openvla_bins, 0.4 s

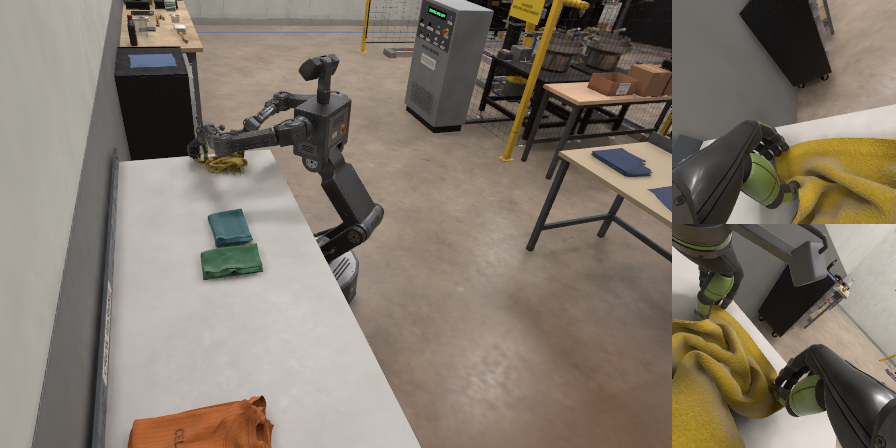R -512 -390 2418, -12 77 62, -61 -55 57, 0, tips 17 43 122, 21 58 126, 4 56 124, -13 52 122, -27 54 109. L -706 -348 2389, -4 83 55, 75 39 -54, 46, tips 15 -16 124, 21 -78 125, 4 -77 125, -13 -78 121, -28 -80 109. Base. Camera 2001, 8 -81 -58

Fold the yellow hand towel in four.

128 128 128 128 128 128 0 128 128 128 128 128 128 128 128 128 128 128 128 128 128 128 127 136 134 128 128 128 124 128 129 129 128 128 128 128 127 128 128 128 128 128 128 128 128 128 128
